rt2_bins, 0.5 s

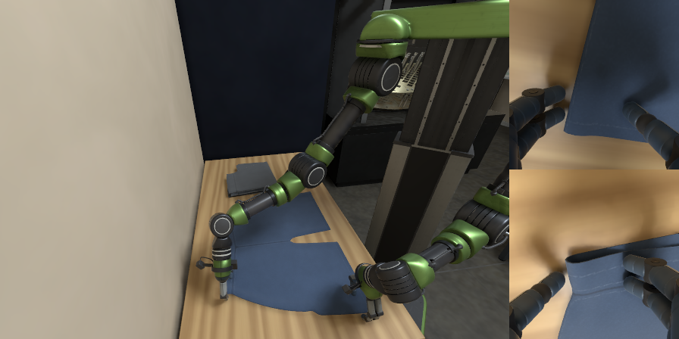R 650 -446 19, -4 -4 -100, -80 -60 5, 56, tips 0 -37 146, 12 36 146, -12 36 146. L 454 -58 18, -1 -1 -100, -66 -75 2, 55, tips 0 37 146, 12 -36 147, -12 -36 147. Base. Camera 959 -62 761, -68 -52 -51, -59 81 -4

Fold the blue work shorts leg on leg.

0 128 128 126 128 128 128 141 128 128 128 128 128 128 128 128 128 128 128 126 128 128 128 141 128 128 128 128 128 128 128 128 128 128 128 128
